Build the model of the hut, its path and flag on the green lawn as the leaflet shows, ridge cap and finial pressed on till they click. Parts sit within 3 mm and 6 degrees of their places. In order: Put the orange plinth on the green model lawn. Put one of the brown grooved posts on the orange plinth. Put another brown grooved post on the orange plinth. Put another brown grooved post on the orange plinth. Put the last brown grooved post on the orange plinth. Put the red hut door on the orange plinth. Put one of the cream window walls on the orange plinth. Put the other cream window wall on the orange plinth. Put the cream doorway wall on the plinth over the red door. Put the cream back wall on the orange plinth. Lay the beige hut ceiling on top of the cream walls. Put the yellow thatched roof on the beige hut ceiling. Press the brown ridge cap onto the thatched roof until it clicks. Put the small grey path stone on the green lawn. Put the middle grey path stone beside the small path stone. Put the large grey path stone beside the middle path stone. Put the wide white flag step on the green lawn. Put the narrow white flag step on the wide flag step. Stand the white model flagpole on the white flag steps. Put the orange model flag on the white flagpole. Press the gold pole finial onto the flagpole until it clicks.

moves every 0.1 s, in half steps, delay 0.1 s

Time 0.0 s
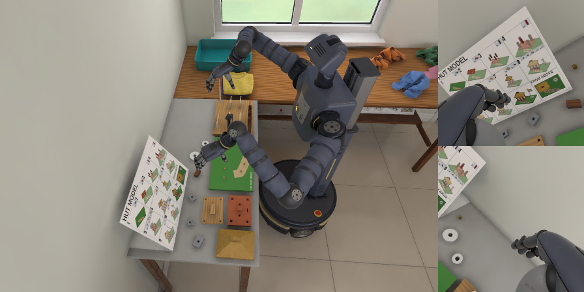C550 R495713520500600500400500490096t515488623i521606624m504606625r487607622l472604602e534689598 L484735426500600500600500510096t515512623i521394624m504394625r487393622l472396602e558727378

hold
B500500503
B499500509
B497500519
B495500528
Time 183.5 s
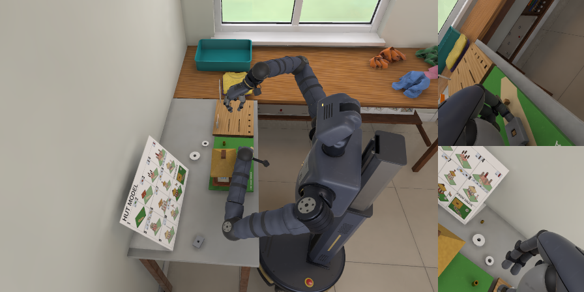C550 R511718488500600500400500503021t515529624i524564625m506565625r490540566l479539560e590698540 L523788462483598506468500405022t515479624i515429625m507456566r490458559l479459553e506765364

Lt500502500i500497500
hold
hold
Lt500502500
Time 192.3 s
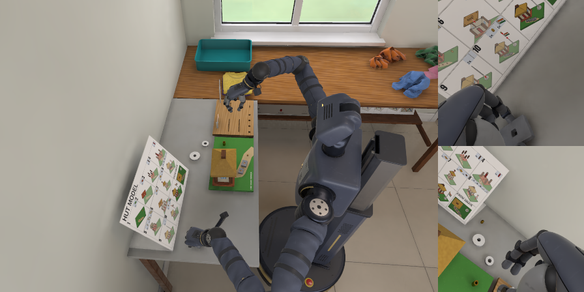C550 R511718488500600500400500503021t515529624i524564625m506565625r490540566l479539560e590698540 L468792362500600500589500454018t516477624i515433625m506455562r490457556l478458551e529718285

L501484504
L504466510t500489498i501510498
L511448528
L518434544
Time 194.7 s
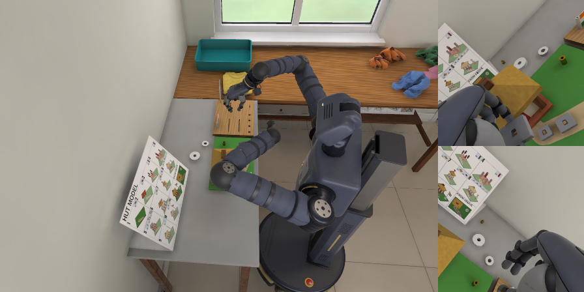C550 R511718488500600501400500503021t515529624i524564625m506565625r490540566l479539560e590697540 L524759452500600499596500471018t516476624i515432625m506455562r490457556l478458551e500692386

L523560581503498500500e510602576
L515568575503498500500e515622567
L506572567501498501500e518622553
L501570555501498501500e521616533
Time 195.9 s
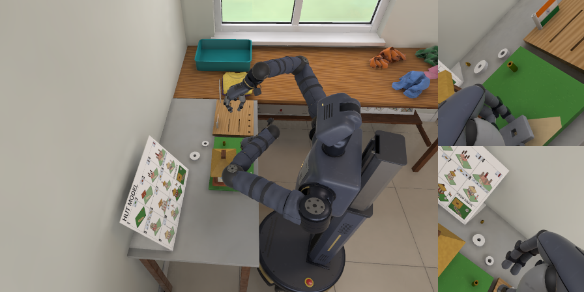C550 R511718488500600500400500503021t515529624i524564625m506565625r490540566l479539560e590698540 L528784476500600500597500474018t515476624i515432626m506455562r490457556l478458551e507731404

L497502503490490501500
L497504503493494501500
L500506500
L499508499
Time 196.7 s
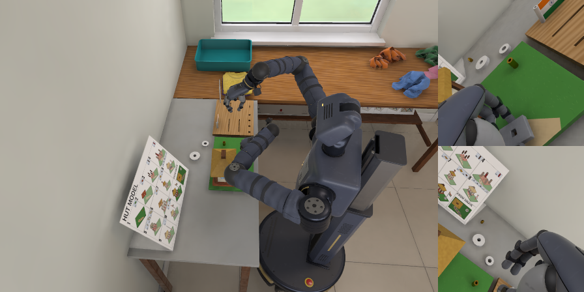C550 R511718488500600500400500503021t515529624i524564625m506565625r490540566l479539560e590698540 L528787477499600495598500479018t515476624i515432626m506455562r490457556l478458551e509732406

hold
hold
hold
Rt500499501i500502501
Rt500490502i499512502m500493496
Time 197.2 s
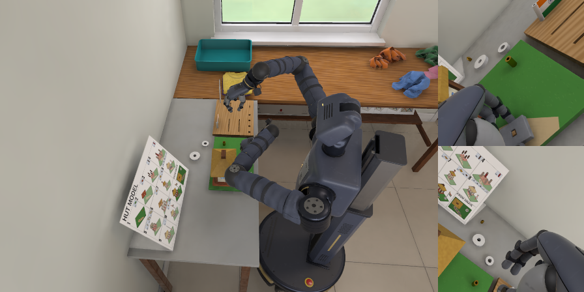C550 R511718488500600500400500503021t515529624i524565625m506565625r490540566l479539560e590698540 L528788477499600495598500479018t515476624i515432626m506455562r490457556l478458551e509734406

Rt500476502i496527502m499482477
Rt500466499i493534498m500480461
Rt500469497i493528496m500488458
Ri495515496m501499475
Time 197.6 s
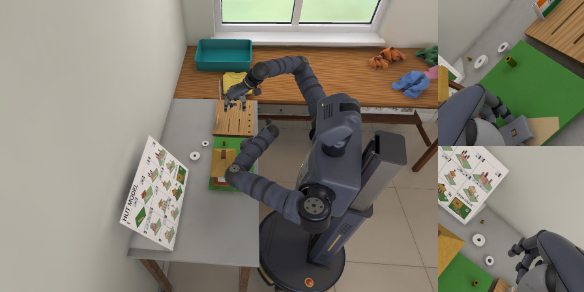C550 R511718488500600500400500503054t515501626i519596627m505544593r490540566l479539560e590698540 L528788477499600495598500479018t515476624i515432626m506455562r490457556l478458551e509734406

Rm501500489
Rm500500496
Rm500499498
Lt501493498i501507498
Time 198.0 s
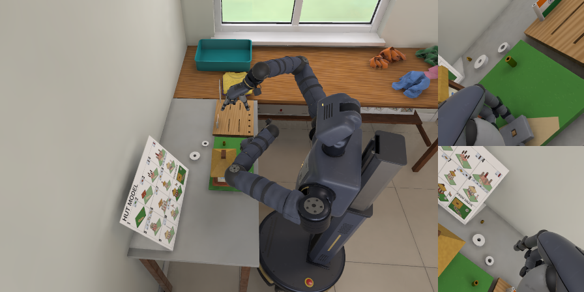C550 R511718488500600500400500503072t515488623i515606624m506544575r490540566l479539560e590698540 L528788477499600495598500479018t515476624i515432626m506455562r490457556l478458551e509734406

Lt500498500i500502500
Lt500501500i500499500
Lt500502500i500497500
Lt500503500i500496500
Lt500505500i500493500m500500501r500501501l500500501
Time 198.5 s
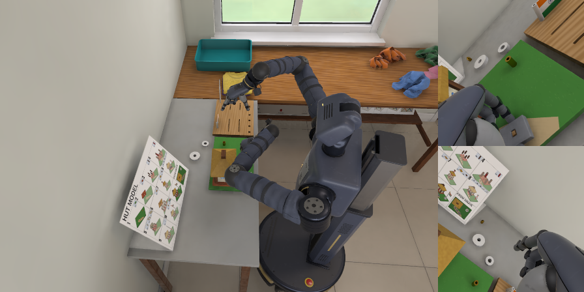C550 R511718488500600500400500503072t515488623i515606624m506543574r490540566l479539560e590698540 L528788477499600495598500479020t515478624i515431626m506455562r490457556l478458551e509734406

Li500492500m500501505r500502504l500501504
Lt500502500i500492500m500502507l501503504
Lm500502508r500501506l500501504
Lm500500506l500500502
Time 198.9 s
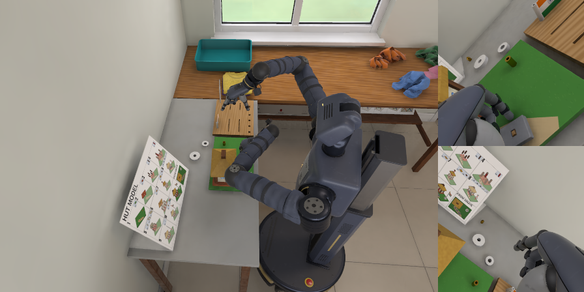C550 R511718488500600500400500503072t515488623i515606624m506543574r490540566l479539560e590698540 L528788477499600495598500479028t514483624i515423626m506457568r490459559l478460554e509734406

L499496499m500499504r500500502l501500502
L497480500i501500500r500500502l501500502
L493460504i500502500m500500502r500500502
L483440511i500503500l500500502
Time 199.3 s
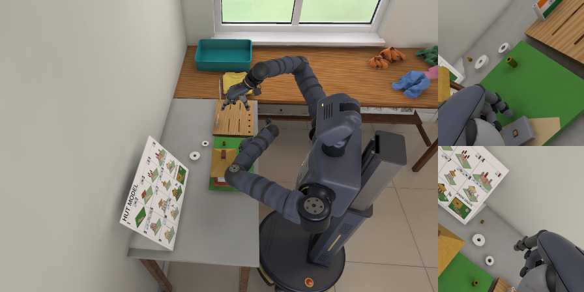C550 R511718488500600500400500503072t515488623i515606624m506543574r490540566l479539560e590698540 L527785477499600495598500479029t514482624i515421626m506456573r490459563l478460557e509732406

L472426517r500500502e492450500
L460414514501500499500e486416494
Re503498500 L450410504r500501501l501500501e483398483
L445414489e479408467
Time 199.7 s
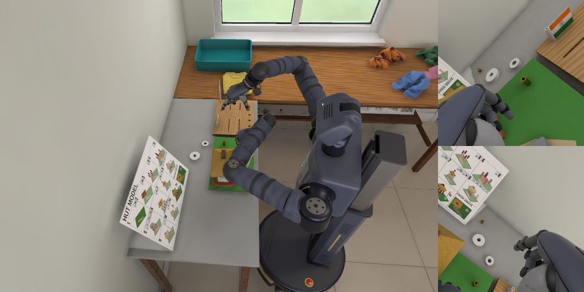C550 R511718488500600500400500503072t515488623i515606624m506543574r490540566l479539560e590698540 L522771480500600496598499479027t514482624i515424626m506457574r490459565l478460559e507721406

L438420477501500501500e478420454
L431430464e474442445
L428442452e471456433
L426452444501500499500e474450425
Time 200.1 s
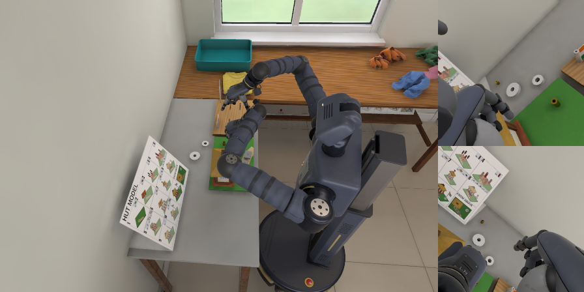C550 R511718488500600500400500503072t515488623i515606624m506543574r490540566l479539560e590698540 L508753475499600497598500479027t514483624i515424626m506457574r490460566l479460559e502704397

R496506499t500510502i500489502 L427460437e474460416
R483520497499498499500t500516502i500483502 L432470427e474482413
R468538495t500515501 L434478421e476494409
R451558495500498500500t500501500i500499500 L440484416501498499500e480500405
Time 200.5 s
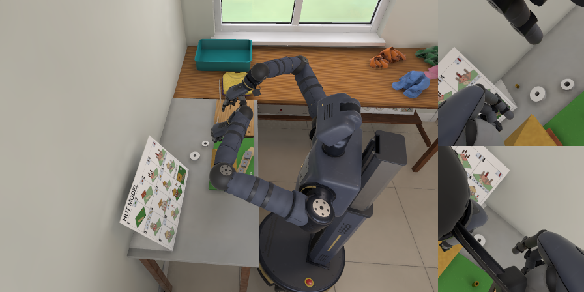C550 R509720488500600500400500502058t515497625i515595626m506543574r490540566l479539560e589698540 L492744461500600497598500479027t514483624i515424626m506457574r490460566l479460559e496696379

R438570494501496501500t500497499i500501499 L450490409503498500500e484506401
R434576492t500499500i499500500 L467496403e491504397
R434576492500496500500t500508500i500493500m500500499r500500499l500500499 L486502399
R434578492t500501500i500498500l501500500 L505506400500500500500
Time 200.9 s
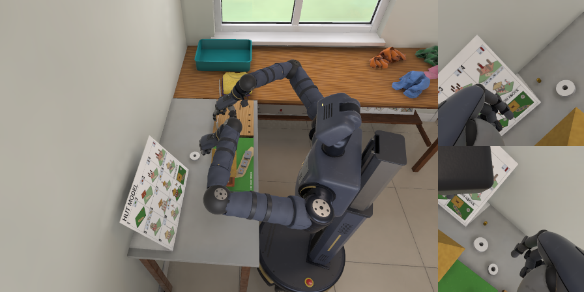C550 R497734486501600500400501500053t515500625i515591625m506543574r490540566l479539560e581703538 L481742441500600499598500480027t514483624i515424626m506457574r490460566l479460559e492697356

R434578492500496503500t500503500i500499500m501500500r500500501 L519510411501500499500
R434578489500496503500t500504500i500495500m501500500r500499500 L523510435
R434578489500496500500t500499500i499500500m500500501r500500501 L520506461
R432578488500496500500t500500499i500501500 L512502483
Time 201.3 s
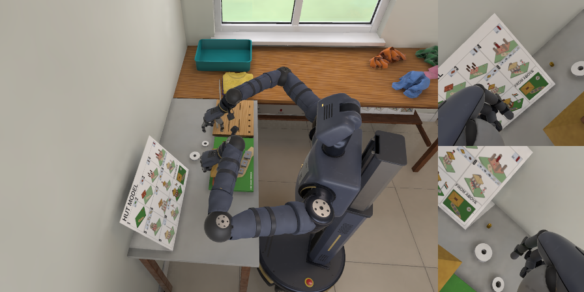C550 R482751484501600500400501496046t515505625i515587626m507543574r490540566l479539560e570711534 L484743422500600500598500480027t514483624i515424626m506457574r490460566l479460559e494700337

R434580486500496503500t500499500
R437580487500496503500e454534467 L500500500500500500500
R439580487e457536464
R445578487500496503500e458538463
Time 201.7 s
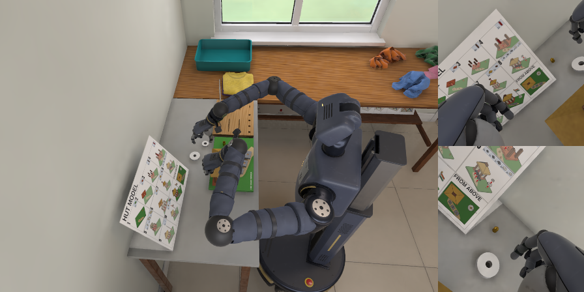C550 R467769481501600500400501493046t515505625i515588626m506543575r490540566l479539560e559719527 L485744420500600500598500480027t514483624i515424626m506457574r490460566l479460559e494700335

R455572488
R472556494501498501500
R489536497500498500500
R497516500
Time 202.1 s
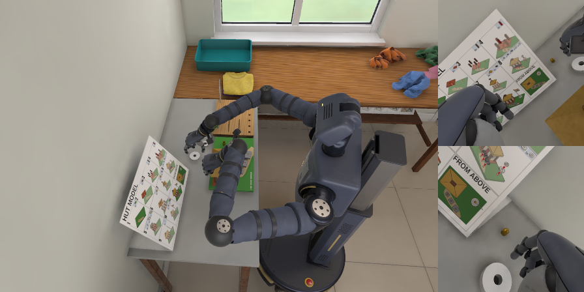C550 R458785479501600500400501491046t515505625i515588626m506543575r490540566l479539560e552726520 L485744420500600500598500480027t514483624i515424626m506457574r490460566l479460559e494700335

hold
hold
R499506499500500503500
R497514500
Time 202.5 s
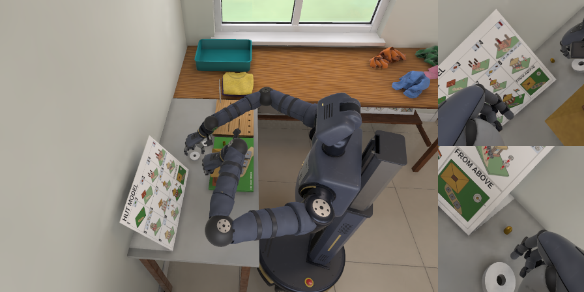C550 R457787479501600500400501490046t515505625i515588626m506543575r490540566l479539560e551728519 L486744420500600500598500480027t514483624i515424626m506457574r490460566l479460559e494700335

R500518500
R500518500
R500516500
R500512500
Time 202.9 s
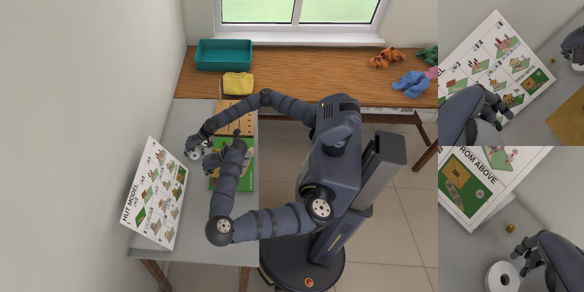C550 R457790479500600500400500490046t515505625i515588626m506543575r490540566l479539560e552730519 L485744420500600500598500480027t514483624i515424626m506457574r490460566l479460559e494700335

R500506500
hold
hold
Rt500503500i500496500
hold
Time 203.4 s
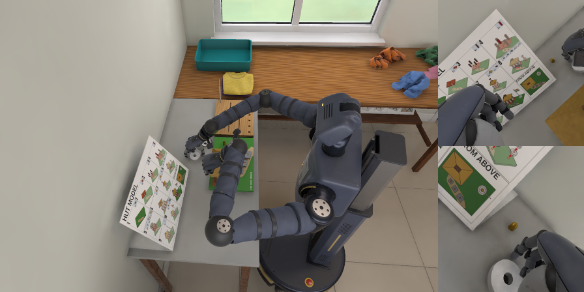C550 R457792479500600500400500490046t515505625i515588626m506543575r490540566l479539560e551731519 L485744420500600500598500480027t514483624i515424626m506457574r490460566l479460559e494700335

Ri500496500
Rt500503500i500496500
Ri500496500
Rt500503500i500495500
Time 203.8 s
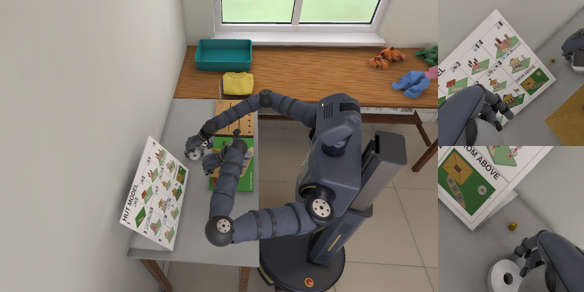C550 R457792479500600500400500490040t516508625i515582626m506543575r490540566l479539560e551731519 L485744420500600500598500480027t514483624i515424626m506457574r490460566l479460559e494700335

Rt500503500i500495500
Rt500503500i500495500
Rt500503500i500495500
Rt500502500i500497500m500500499r500500499
Rt500507499i501493499m500500497r500500497l500500498
Rt500511499i501489498
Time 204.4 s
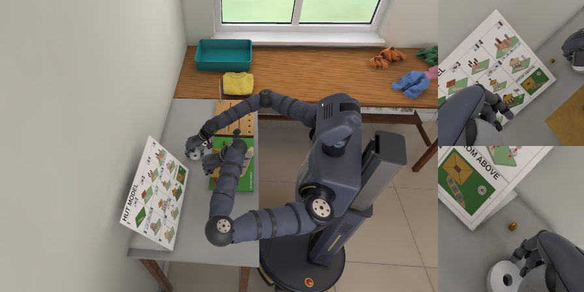C550 R457792479500600500400500490035t515511625i515577626m506543574r490540566l479539560e551731519 L485744420500600500598500480027t514483624i515424626m506457574r490460566l479460559e494700335

Rm500500497r500500497l500500497
Rt501513499i501487498m500500497r500500497
Ri501488498m500500497r500500497l501500498
Rm500500497r500500497l501501498
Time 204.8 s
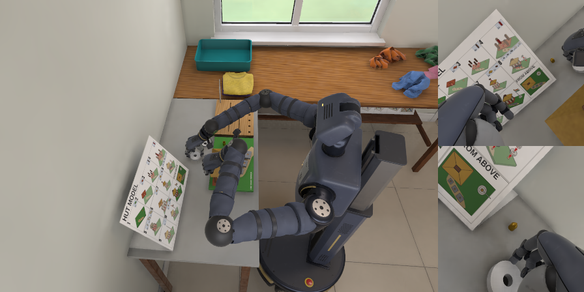C550 R457792479500600500400500490033t515511624i515576625m506544570r490540563l479539557e551731519 L485744420500600500598500480027t514483624i515424626m506457574r490460566l479460559e494700335

hold
R503492500m500500497r500500497l500500498
R507478501
R521464510m500500497r500501497l500500498
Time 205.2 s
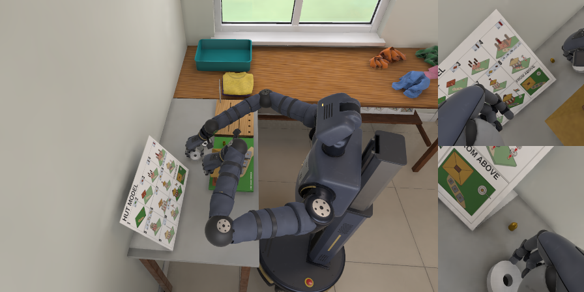C550 R457791479500600500400500490033t515511624i515576625m506544567r490540559l479540554e552730520 L485744420500600500598500480027t514483624i515424626m506457574r490460566l479460559e494700335

R544456519
R566456530m500501498l500501498e556472552
R580462536e569472556
R590474541m500501498r499501499l500501499e579480555
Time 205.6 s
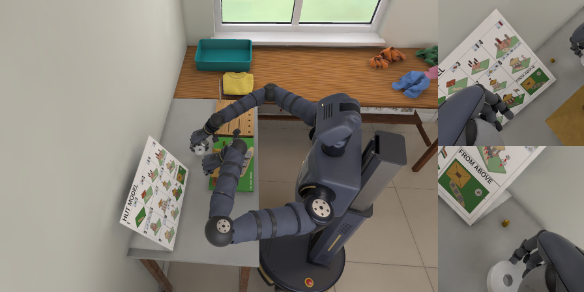C550 R466783483499600500400499490033t515511624i515576625m506544564r490541557l479540552e559726527 L485744420500600500598500480027t514483624i515424626m506457574r490460566l479460559e494700335

R593482541e587484552
R591490539
R589496534r500502499l500501500
R570506526
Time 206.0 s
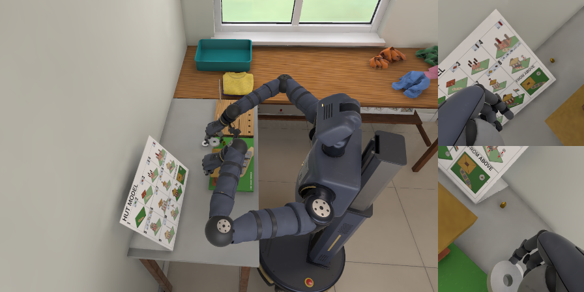C550 R486778492499600500400499490034t515512624i515576625m506545562r490542556l478541551e578722538 L486744420500600500598500480027t514483624i515424626m506457574r490460566l479460559e494700335

R542516515
R520516506
R507508501
hold
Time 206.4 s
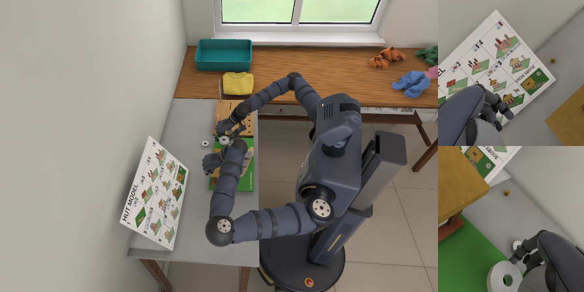C550 R497781496499600500400499490034t515511624i515576625m506545562r490543555l478542551e589723542 L485744420500600500598500480027t514483624i515424626m506457574r490460566l479460559e494700335

hold
R500500500500502500500
hold
hold
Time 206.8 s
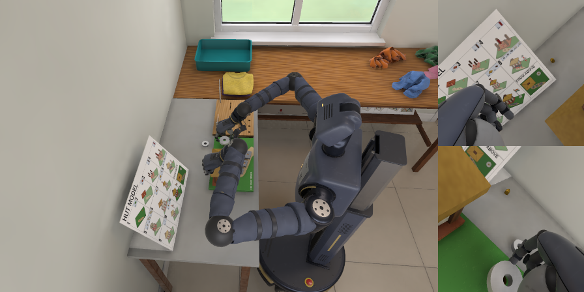C550 R497781496499600500400500491034t515512624i515576625m506545562r490543555l478542551e589723542 L486744420500600500598500480027t514483624i515424626m506457574r490460566l479460559e494700335

R497502500
R496504499
R496506499
R499506501
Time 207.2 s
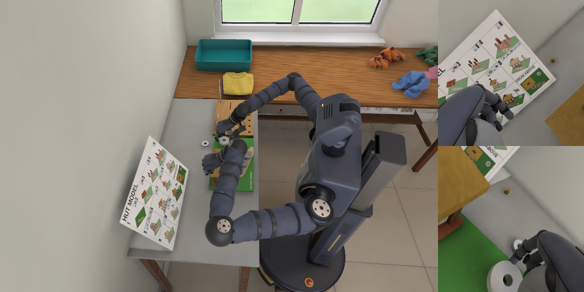C550 R496781495500600500400500491034t515512624i515576625m506545562r490543555l478542551e588723541 L486744420500600500598500480027t514483624i515424626m506457574r490460566l479460559e494700335

R501508501
R501508499
R501512499
R500520500
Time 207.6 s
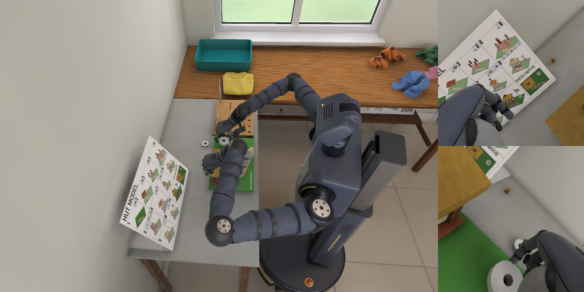C550 R496782496499600500400499491034t515512624i515576625m506545562r490543555l478542551e588724541 L486744420500600500598500480027t514483624i515424626m506457574r490460566l479460559e494700335

R500522500
R500516500
R500514500
R500514500
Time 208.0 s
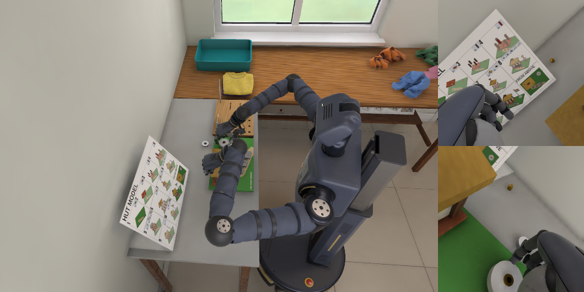C550 R496786496500600500400500491034t515511625i515576625m506545562r490543555l478542551e588725541 L485744420500600500598500480027t514483624i515424626m506457574r490460566l479460559e494700335

R500510500
hold
hold
R500504500
